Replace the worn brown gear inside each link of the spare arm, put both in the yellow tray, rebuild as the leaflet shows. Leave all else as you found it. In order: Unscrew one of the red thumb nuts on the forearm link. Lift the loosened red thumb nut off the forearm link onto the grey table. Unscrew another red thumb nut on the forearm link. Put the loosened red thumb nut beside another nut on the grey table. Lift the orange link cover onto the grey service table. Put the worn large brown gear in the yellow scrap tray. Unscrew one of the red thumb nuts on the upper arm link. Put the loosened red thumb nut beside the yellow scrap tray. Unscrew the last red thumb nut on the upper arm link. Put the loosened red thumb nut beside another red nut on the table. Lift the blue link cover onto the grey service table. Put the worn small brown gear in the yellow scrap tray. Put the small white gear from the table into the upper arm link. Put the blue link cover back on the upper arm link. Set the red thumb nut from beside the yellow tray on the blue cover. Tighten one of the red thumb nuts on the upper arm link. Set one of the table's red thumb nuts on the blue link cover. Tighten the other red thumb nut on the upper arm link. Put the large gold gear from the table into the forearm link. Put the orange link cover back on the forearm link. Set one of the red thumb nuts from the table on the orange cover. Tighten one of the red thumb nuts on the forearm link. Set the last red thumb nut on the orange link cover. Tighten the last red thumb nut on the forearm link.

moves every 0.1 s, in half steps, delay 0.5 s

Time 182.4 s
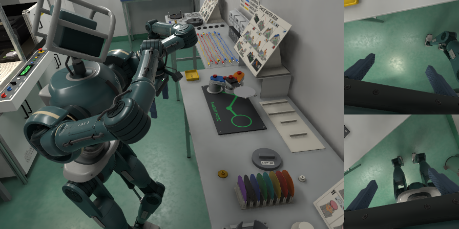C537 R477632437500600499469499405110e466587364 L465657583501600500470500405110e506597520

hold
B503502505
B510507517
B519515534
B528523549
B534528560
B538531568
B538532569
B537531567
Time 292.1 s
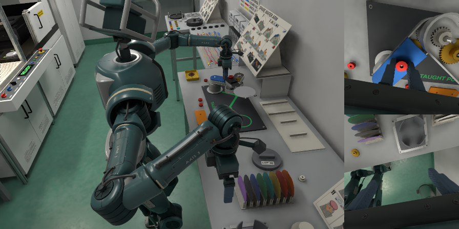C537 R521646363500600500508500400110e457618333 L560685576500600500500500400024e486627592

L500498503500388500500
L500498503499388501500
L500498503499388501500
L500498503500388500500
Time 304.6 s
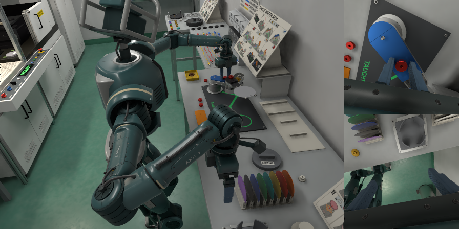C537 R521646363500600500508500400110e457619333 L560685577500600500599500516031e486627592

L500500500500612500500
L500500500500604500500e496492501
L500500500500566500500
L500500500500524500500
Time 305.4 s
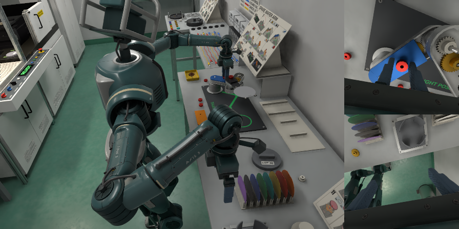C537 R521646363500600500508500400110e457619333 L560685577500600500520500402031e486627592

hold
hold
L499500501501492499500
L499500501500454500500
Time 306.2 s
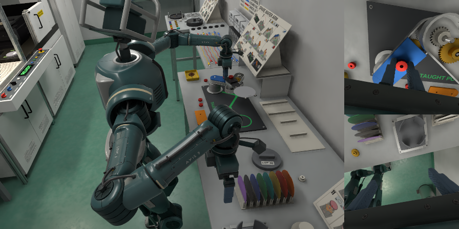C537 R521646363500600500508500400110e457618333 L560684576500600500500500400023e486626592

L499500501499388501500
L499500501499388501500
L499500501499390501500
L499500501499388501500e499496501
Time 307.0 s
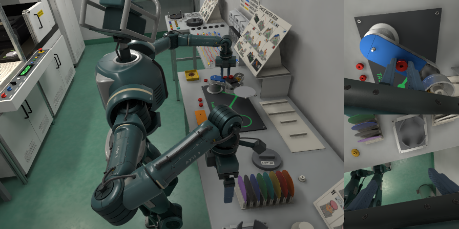C537 R521646363500600500508500400110e457618333 L560684576500600500597500477023e486628592

L500500503499390501500
L501500501499388501500
L501500501499388501500
L501500501499388501500
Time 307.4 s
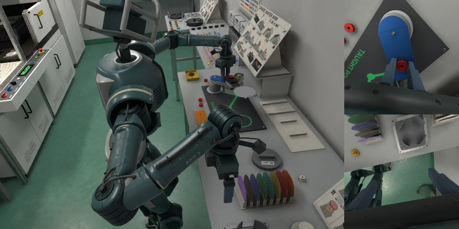C537 R521646363500600500508500400110e457619333 L560684576501600500583499555023e486627593

L500500503499388501500e500496500
L500500503499388501500
L500500503499390501500
L500500503499388501500
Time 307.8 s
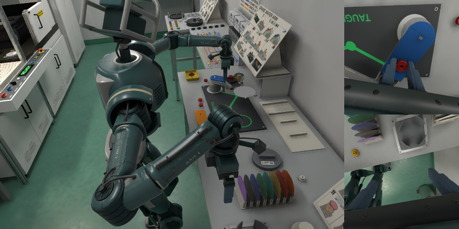C537 R521646363500600500508500400110e457619333 L560684576501600500516499599023e486628593

L500500503499388501500
L500500503500388500500
L500500503500388500500
L500500503499388501500
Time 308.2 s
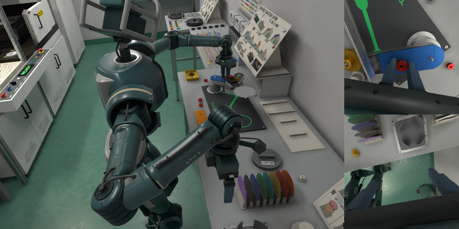C537 R521647363500600500508500400110e457618333 L560684576500600500431500573023e486628592

L500500503499390501500
L500500503499388501500e503496500
L500500503499394501510
L500500503499434501508
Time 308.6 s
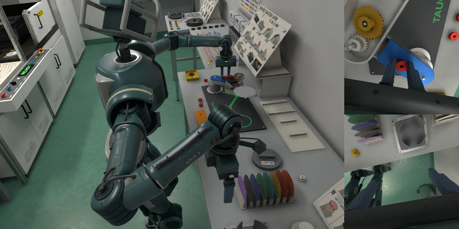C537 R521647363500600500508500400110e457619333 L560684576500600500400500499023e486629592

hold
L500500497500496500500
L499500499500508500500
L500500500500546500500
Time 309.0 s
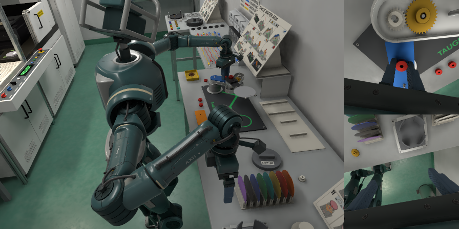C537 R521647363500600500508500400110e457619333 L560684576501600500432500427025e486629592

L500500500500588500500
L500500500501610499500
L500500500501614499500
L500500500501612499500
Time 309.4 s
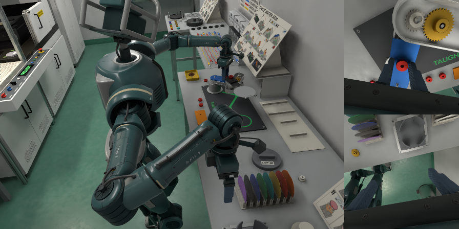C537 R521646363500600500508500400110e457619333 L560684576500600500447500415031e486629592

L500500500500612500500
L500500500500614500500
L500500500501614499500
L500500500501610499500
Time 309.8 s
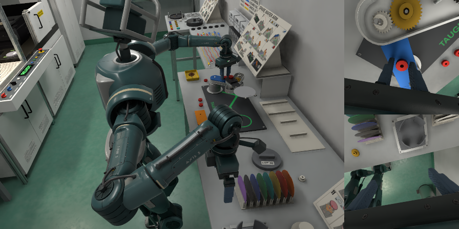C537 R521646363500600500508500400110e457619333 L560684577500600500412500453031e486629592

L500500500501612499500e501490501
L500500500500614500500
L500498500500612500500
L500500500500614500500
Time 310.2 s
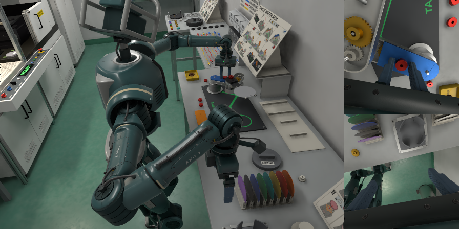C537 R521646363500600500508500400110e457619333 L560684577500600500410500543031e486629592

L500500500499606499500
L500500500499566499500
L500500500500524500500
hold
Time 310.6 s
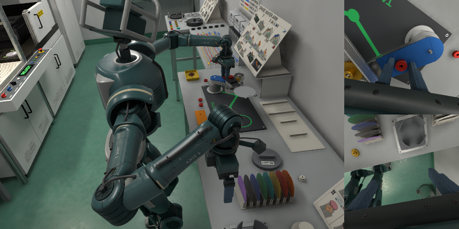C537 R521647363500600500508500400110e457619333 L560684577500600500471500596031e486628592

L500500500500500500479
hold
L500500500
hold
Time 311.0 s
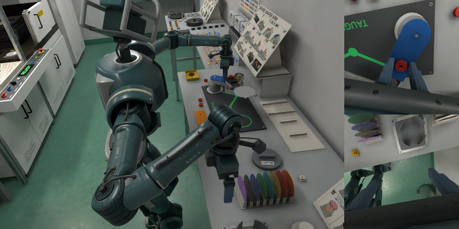C537 R521646363500600500508500400110e457619333 L560684577500600500530500595031e486628593

L501500501500492500500
L501500501500454500500
L501500501500412500500
L501498501500390500500
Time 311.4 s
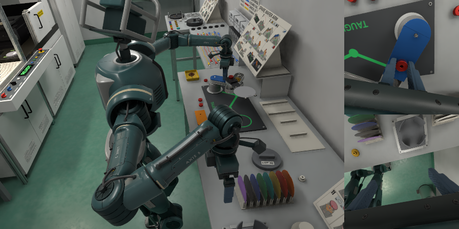C537 R521646363500600500508500400110e457619333 L560684576500600500531500595024e486628592

L501498501501388501500
L501498501500386500500
L500498503500386500500e499496501
L500496503499386501500
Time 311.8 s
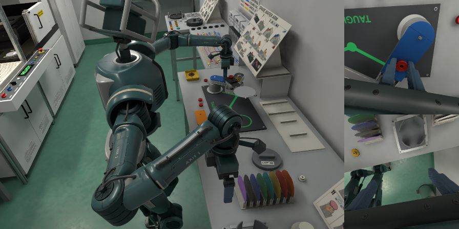C537 R521646363500600500508500400110e457619333 L560684576500600500518500598023e486628592

L500496503499384501500
L500496503500388500500
L500496503500386500500
L500494503499386501500
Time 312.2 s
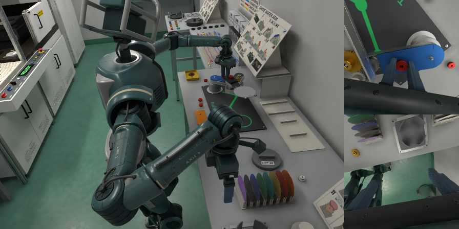C537 R521646363500600500508500400110e457619333 L560684576500600500441500581023e486629592

L500494503499386501500
L500494503500386503500
L499496501500394503500
L500498503500434500500
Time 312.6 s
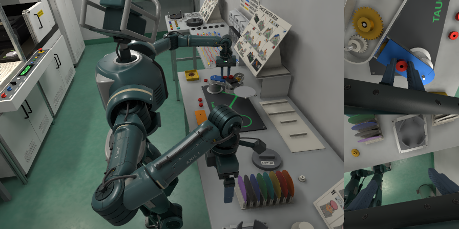C537 R521646363500600500508500400110e457619333 L560684576501600500400501501023e486629592

L499500501500476500500
hold
hold
L497484500500506500500
